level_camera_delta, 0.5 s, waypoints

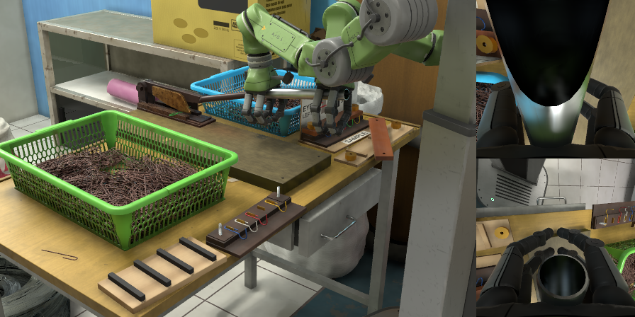R 205 505 1296, -13 93 -35, -62 -35 -71, 4, tips 18 -10 147, 18 10 147, -18 10 147, -18 -10 147. L 69 545 1439, 12 99 -4, -63 4 -78, 11, tips 18 14 130, 18 -12 130, -18 -11 130, -18 11 130. Base. Camera 621, 0 41 91, 100 1 0

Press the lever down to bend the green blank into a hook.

R503539495502500500500i500500500m500500500r500500500 L503531497499499501494t500497499i500505498m500504498r500496498 B500500500
